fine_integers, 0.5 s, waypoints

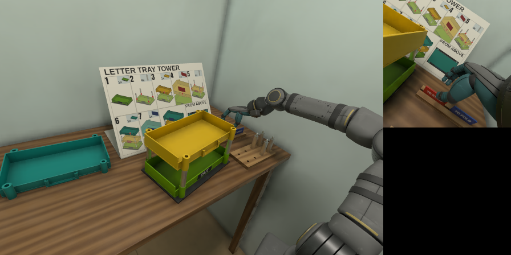R 471 -260 77, 20 24 -95, 97 -20 16, 26, tips 13 20 105, 20 58 105, 6 59 105. Camera 172 360 450, 52 -68 -51, -75 -66 12
47121,-26036,7747,-23444,-19485,-4849,2630,1296,1963,10451,2018,5843,10523,556,5863,10521

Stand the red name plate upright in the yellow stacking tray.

47148,-26056,3828,-23544,-19392,-4852,2585,1298,1965,10452,1974,5857,10520,475,5824,10542
